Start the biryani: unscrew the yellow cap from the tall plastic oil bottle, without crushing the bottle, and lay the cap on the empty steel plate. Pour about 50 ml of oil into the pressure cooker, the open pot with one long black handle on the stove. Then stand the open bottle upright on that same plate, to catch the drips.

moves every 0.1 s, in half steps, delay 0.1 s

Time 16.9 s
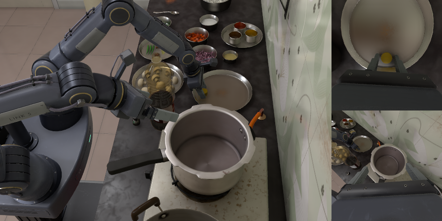C549 R485659391564569533560481422110e372621348 L519763500531595505488509401042e452647484

hold
hold
hold
L500498500
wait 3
L497486501
L494472499498502499500
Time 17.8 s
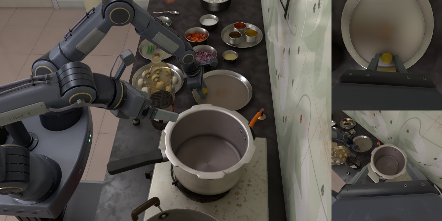C549 R485659391564569533560481423110e372621348 L519763500531595505488509401042e452647484

L489452499495506497500
L485442499491512496540
L481450502487518491540
L479466501482524487540
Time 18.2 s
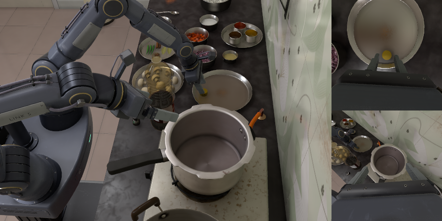C549 R485659391564569533560481423110e372621348 L517753500534594499482505402042e443640492

L481480502482528482540
L483484503481528479540
L483490503481528479537
L483494503483528480500
